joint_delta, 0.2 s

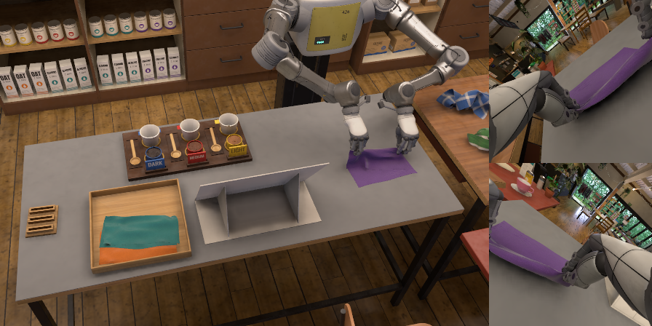R joints 97 49 -114 118 32 -63 117, 674 -95 896, 18 -1 -98, 98 -1 18, 0, tips 17 41 135, 25 53 135, 8 52 136, -11 46 60. L joints 59 46 -72 114 22 -75 83, 678 104 853, 18 -1 -98, -98 7 -18, 0, tips 17 -39 135, 27 -51 135, 6 -51 135, -11 -46 61. Torso joints 649. Base. Camera 1786 -899 2231, -64 21 -74, 27 96 3

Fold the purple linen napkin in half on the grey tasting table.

R492498490514480490519501t502518494i497492497m498492496r500500500 L497500499502498499501500t502483494i496508496m499507496r500500501 B500500500
